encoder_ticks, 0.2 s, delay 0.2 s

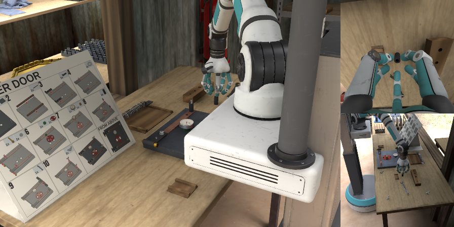R joints 55 57 74 0 49 4, 433 -531 61, 0 0 -100, 51 -86 0, 38, tips 0 -27 146, 26 -9 146, 16 22 146, -16 22 146, -26 -9 146. Torso joints 788. Base. Camera -206 846 704, 48 -76 -44, -85 -52 -3
2673,2702,2889,2049,2603,2099,38,0,-27,146,26,-9,146,16,22,146,-16,22,146,-26,-9,146,788,0,0,2048

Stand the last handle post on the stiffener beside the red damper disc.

2673,2705,2890,2049,2596,2102,37,0,-25,146,24,-8,146,15,21,146,-15,21,146,-25,-8,146,788,0,0,2048
